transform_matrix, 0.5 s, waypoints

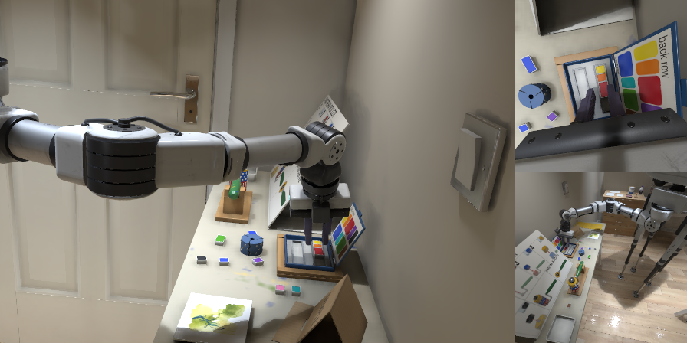R 779 -327 52, 27 15 -95, 76 -65 11, 23. Base. Camera 95 -898 464, 63 71 -31, 76 -64 9
matrix: 0.596 0.755 0.273 0.779 0.748 -0.646 0.154 -0.327 0.293 0.112 -0.950 0.052; gripper: 0.023
base: 0.000 0.000 0.000

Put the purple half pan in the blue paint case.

matrix: 0.391 0.893 0.222 0.719 0.916 -0.354 -0.189 -0.291 -0.090 0.277 -0.957 0.065; gripper: 0.030
base: -0.001 0.000 0.000
